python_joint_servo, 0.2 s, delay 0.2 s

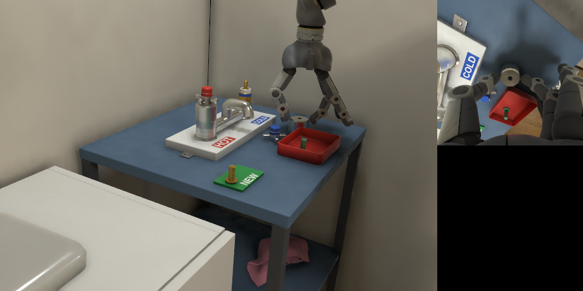R joints -10 43 -34 111 27 44 84, 547 -149 47, 0 0 -100, -80 -61 0, 45, tips 0 -35 176, 30 102 173, 0 33 177, -30 108 170. Torso joints 789. Base. Camera 51 741 369, 59 -71 -38, -75 -66 4
arm.servo_j([-0.181, 0.751, -0.589, 1.930, 0.470, 0.768, 1.462])
arm.gripper.move(0.045)
arm.move_thumb(0.000, -0.035, 0.176)
arm.move_index(0.030, 0.102, 0.173)
arm.move_middle(0.000, 0.033, 0.177)
arm.move_ring(-0.030, 0.108, 0.170)
torso.move(0.789)
base.move(0.000, 0.000, 0.000)

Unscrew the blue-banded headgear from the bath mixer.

arm.servo_j([-0.289, 0.689, -0.709, 1.875, 0.369, 0.935, 1.638])
arm.gripper.move(0.039)
arm.move_thumb(0.000, -0.033, 0.176)
arm.move_index(0.030, 0.124, 0.157)
arm.move_middle(0.000, 0.030, 0.178)
arm.move_ring(-0.030, 0.125, 0.156)
